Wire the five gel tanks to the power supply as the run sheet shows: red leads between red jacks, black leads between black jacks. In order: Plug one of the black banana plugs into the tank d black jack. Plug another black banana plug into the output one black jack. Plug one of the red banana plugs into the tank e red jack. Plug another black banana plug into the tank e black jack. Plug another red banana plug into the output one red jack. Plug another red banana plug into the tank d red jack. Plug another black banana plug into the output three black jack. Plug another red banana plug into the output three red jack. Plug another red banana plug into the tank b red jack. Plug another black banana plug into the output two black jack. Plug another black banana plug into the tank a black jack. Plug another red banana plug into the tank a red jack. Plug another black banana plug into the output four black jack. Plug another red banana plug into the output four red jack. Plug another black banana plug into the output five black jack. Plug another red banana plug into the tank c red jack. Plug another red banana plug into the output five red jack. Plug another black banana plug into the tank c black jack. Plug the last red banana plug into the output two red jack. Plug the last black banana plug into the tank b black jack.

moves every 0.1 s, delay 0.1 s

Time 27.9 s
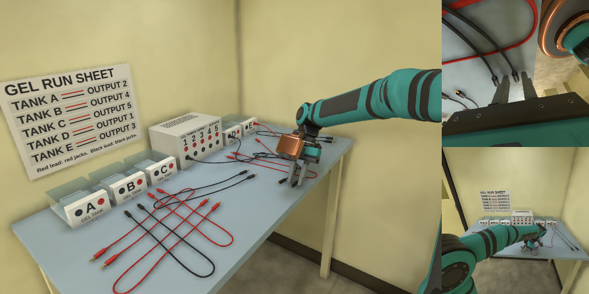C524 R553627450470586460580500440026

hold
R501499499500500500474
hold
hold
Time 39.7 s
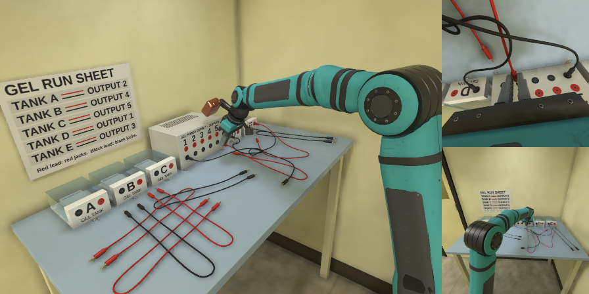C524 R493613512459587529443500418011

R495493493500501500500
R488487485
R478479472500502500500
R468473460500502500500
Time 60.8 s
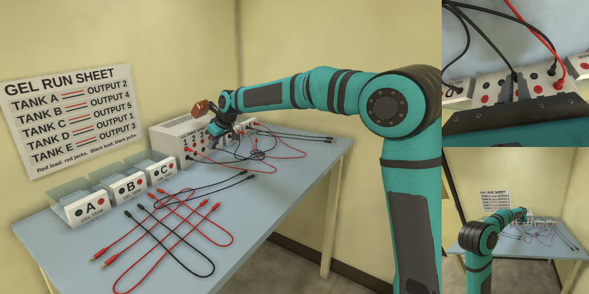C524 R481612505460585533436500423011

R497507501
R494514504
R492516506
R492511506
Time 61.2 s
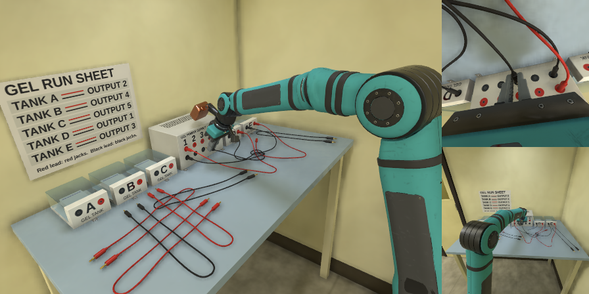C524 R480616506460586533436500423011

R492504505
R491500506
R490499508
R489499509
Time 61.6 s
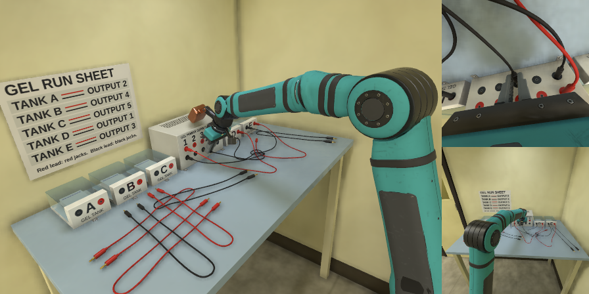C524 R477617509460586533436500423011

R489498508501500501500
R490498506
R492498505
hold
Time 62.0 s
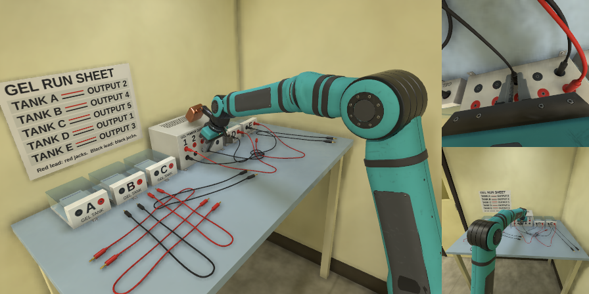C524 R475617510460586533436500423011

hold
hold
R499498500
R501498498
hold
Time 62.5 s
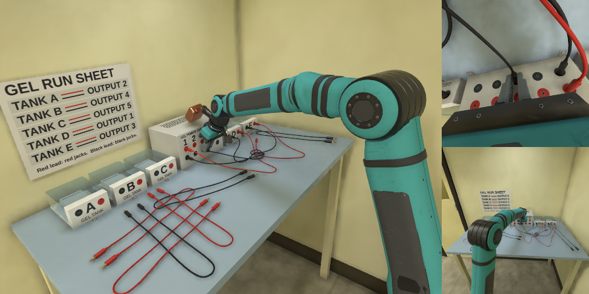C524 R475618510460585533436500423011

R501498497
hold
hold
R501498498500500500514
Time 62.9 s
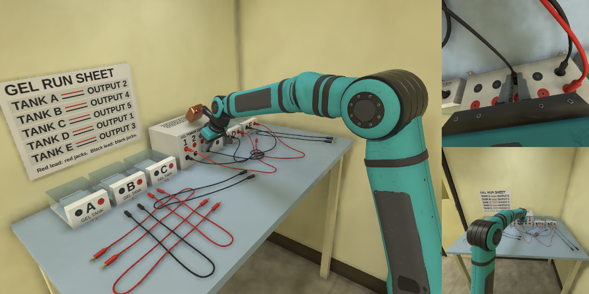C524 R475618510460585534436500423011

hold
hold
hold
R501497498
R504489496
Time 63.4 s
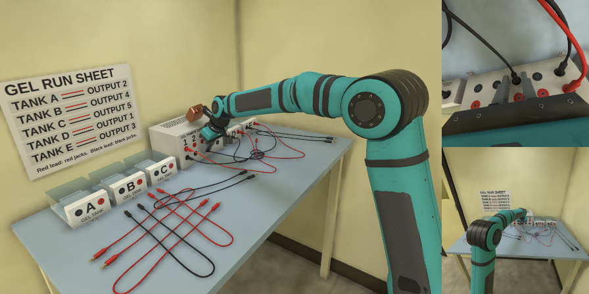C524 R475617510460585534436500423025

R509478495
R524468501500505500500
R538464510500510500500
R551471524499518500500
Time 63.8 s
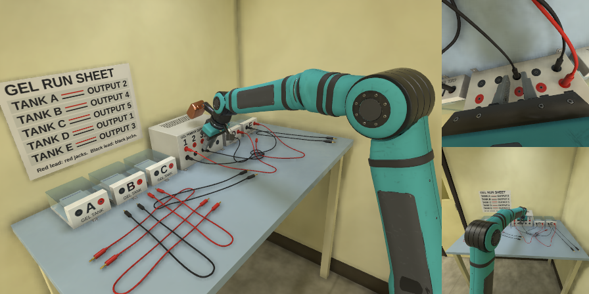C524 R481609510461585535433500426025

R558480535499524499500
R561489542499528499500
R561495546500530499500
R561500547500531499500
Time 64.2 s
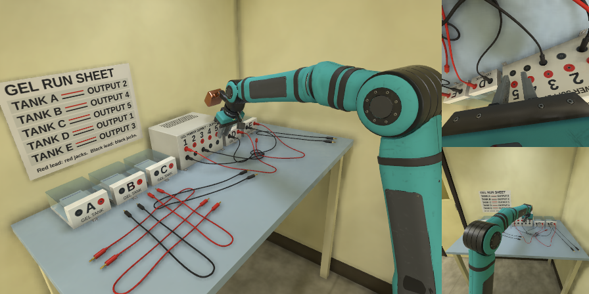C524 R498605521471586542417499445025

R561505548500532499500
R559510549500532499500
R557516548500532499500
R550522544500531499500
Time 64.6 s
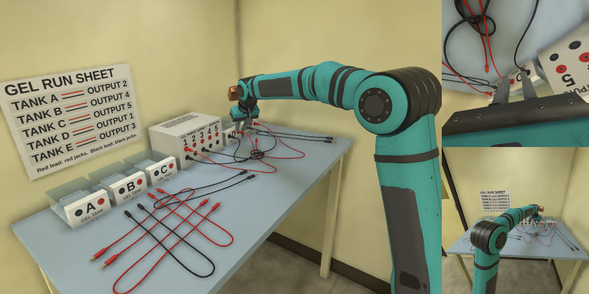C524 R520608539490586549402499482025

R542526538500530499500
R528526527500525499500
R517522517500518499500
R507513508501511499500
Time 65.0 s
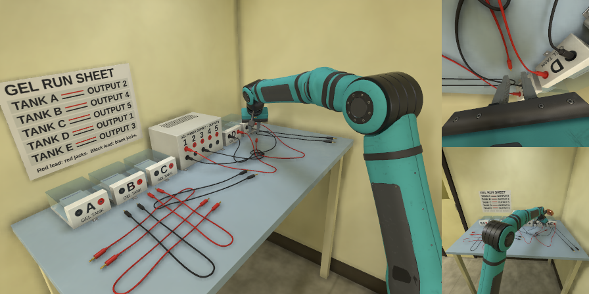C524 R531616550505587549401499512025

R503507502
hold
hold
R500498499
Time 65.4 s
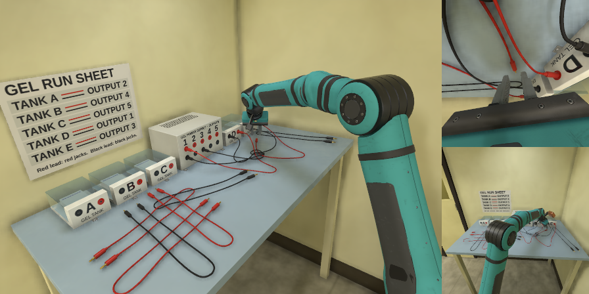C524 R532618551508586550401500516025

hold
hold
R501506500
R501514502
R501520504
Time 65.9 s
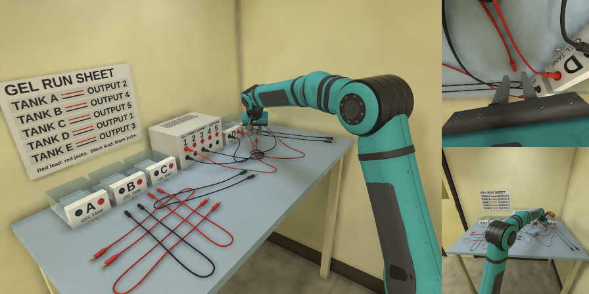C524 R532621551508586550401500516025

R501520504
R501516503
R501511501
hold
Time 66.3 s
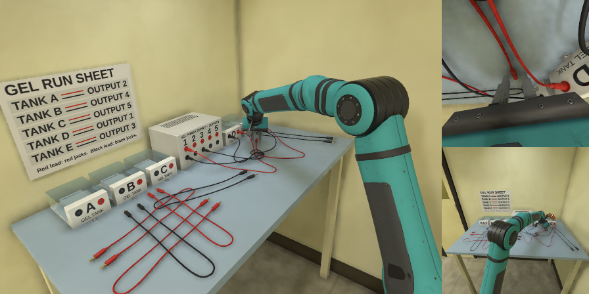C524 R532627552508586550401500516025

R500501499
hold
hold
R501498499499500500475
hold
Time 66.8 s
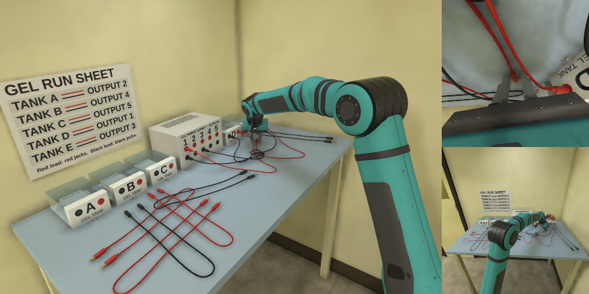C524 R532627552508587549401500516012

hold
hold
R500492499
R500482499
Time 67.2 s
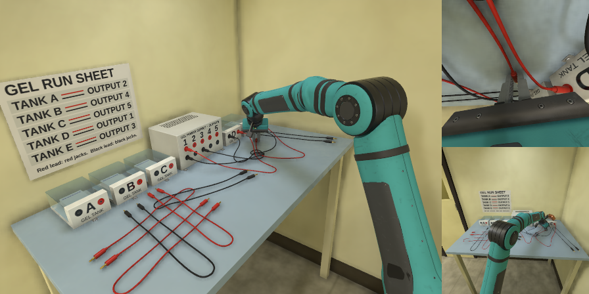C524 R532626553508587549401500516011

R496466493501498500500
R489452483501494500500
R478447470501487500500
R467452456500480500500
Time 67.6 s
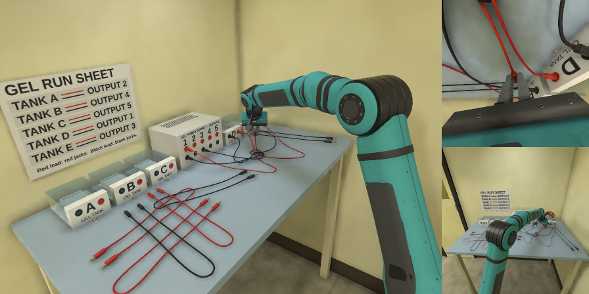C524 R529614548505586550401500510011

R458461447500474500500
R453469441500471501500
R450474440500469501500
R448479439499468501500
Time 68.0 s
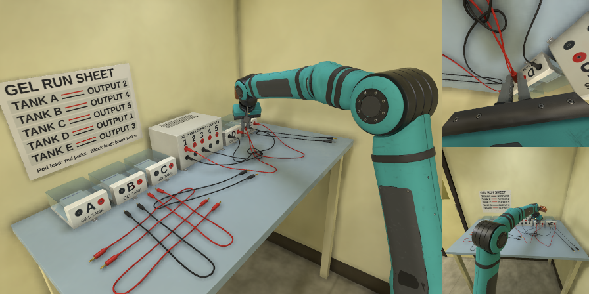C524 R514603531490586549402501479011

R446482440499468501500
R443487441499468501500
R443493447500468501500
R444500455500468501500
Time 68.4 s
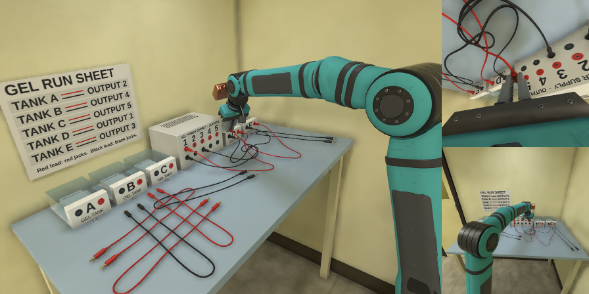C524 R493598510471586541419501442011

R452507469500472501500
R464512484499478501500
R477511494499485501500
R489507499
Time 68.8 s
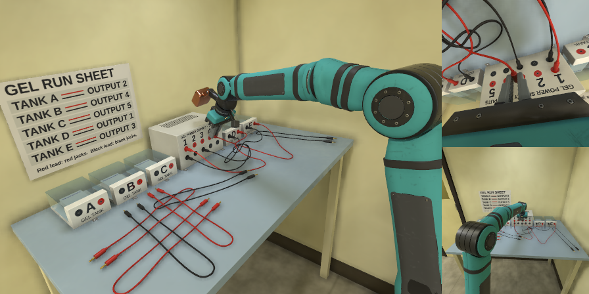C524 R481602505462587533435500424011

hold
hold
hold
R497508501
R494515503499500499500
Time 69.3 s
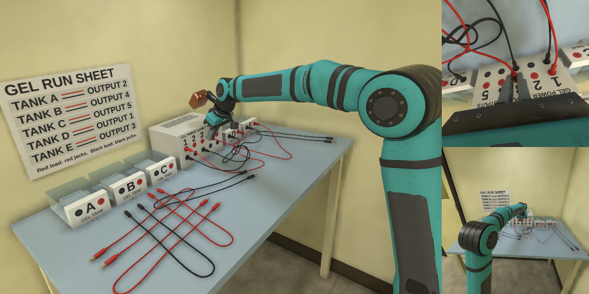C524 R481602505461586532436500423011

R492517505
R492511505
R492504505
R491500506
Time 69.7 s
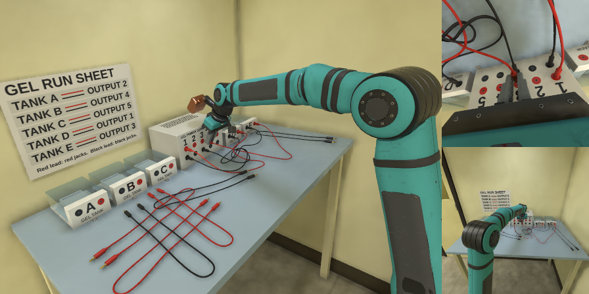C524 R478608507462587531436500423011

R489499508
R488499509
R488498508
R490498506
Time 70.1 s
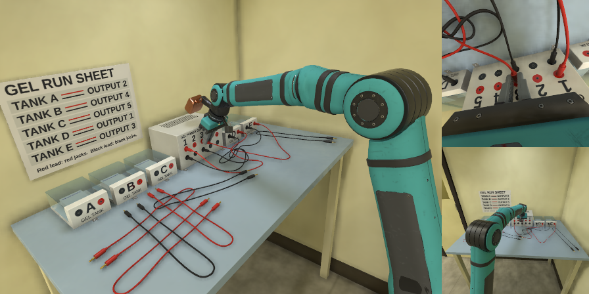C524 R475608510462587531436500423011

R492498504
hold
hold
R498498500
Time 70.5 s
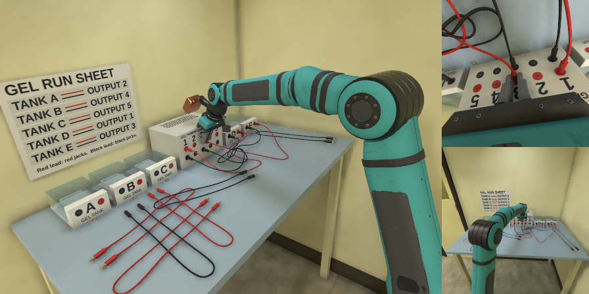C524 R474608511463588530436500423011

R501498498
R501498497
hold
hold
R500498497500500500514
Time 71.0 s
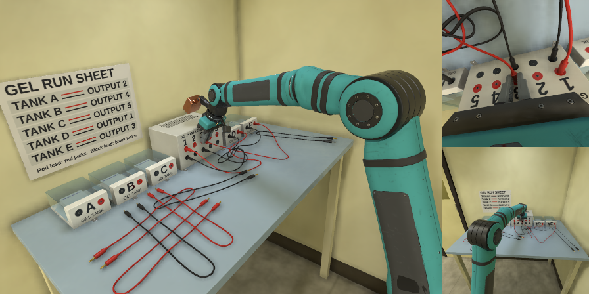C524 R474608511462587531436500423011

hold
R501498498
hold
R502496499
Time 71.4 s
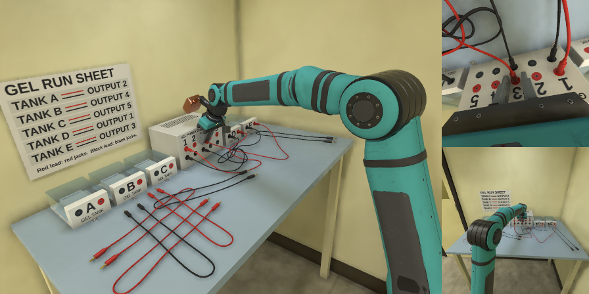C524 R474608510462587531436500423025

R504487496
R506476490
R502465473
R494460455501501500500
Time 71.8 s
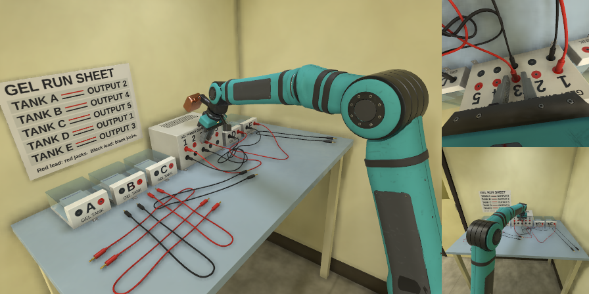C524 R475602508462587531436500423025

R481469439501503500500
R469482430501504500500
R460497427500504500500
R455505427500504501500
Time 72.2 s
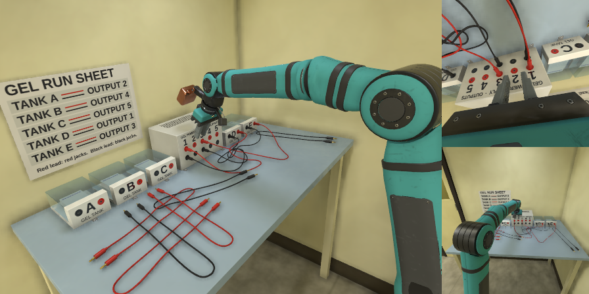C524 R467595486463587534433501426025

R454512428500504501500
R453516429500504501500
R452521431499504500500
R452525433499505500500
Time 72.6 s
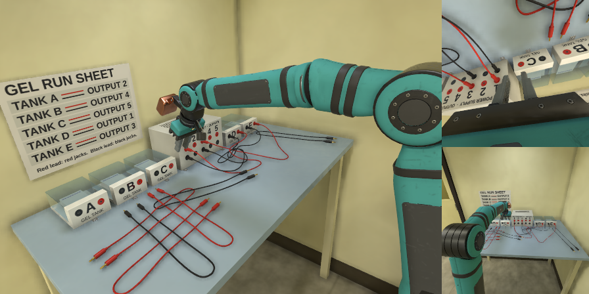C524 R451600464465587536430500429025

R453533437500505500500
R455539444500504501500
R466539459500503501500
R477534476
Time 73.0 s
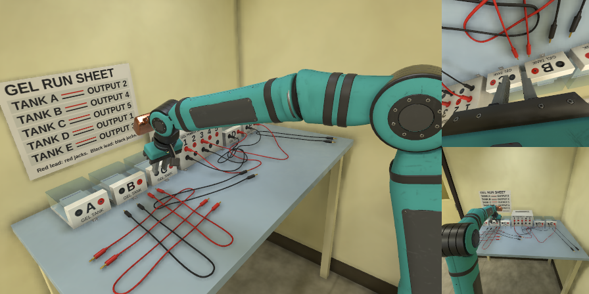C524 R435612445467586538426501433025

R488529490
R494525499
R497524502
R498521503
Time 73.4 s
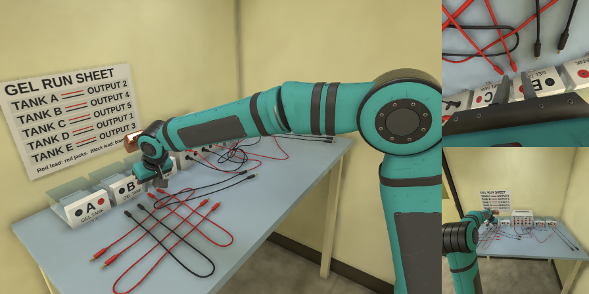C524 R432621443467586538425500433025

R499516502
R499510501
R500505500
hold
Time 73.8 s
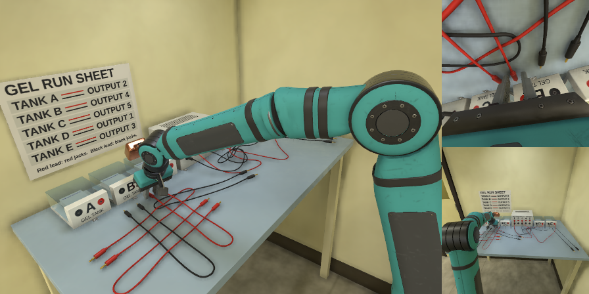C524 R431626444466586537425500433025

hold
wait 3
R501499500
R501499501
hold
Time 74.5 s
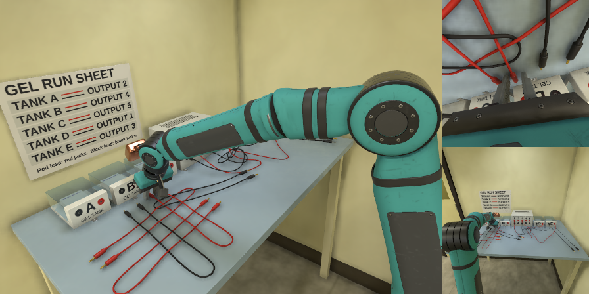C524 R431627444466586537425500433025

hold
hold
R501499499500500500475
hold
hold
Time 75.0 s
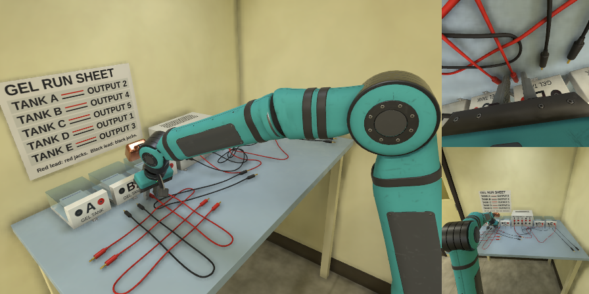C524 R431627444466586537425500433011

hold
R501497500
R501489499
R502479499501499500500
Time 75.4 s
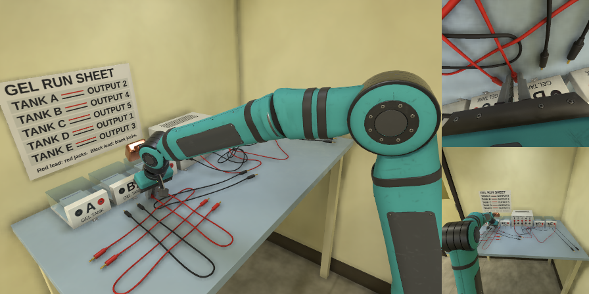C524 R432627444467587537426500433011

R502466497502495502500
R502458497504491504500
R500464499505489505500
R497476502505489505500
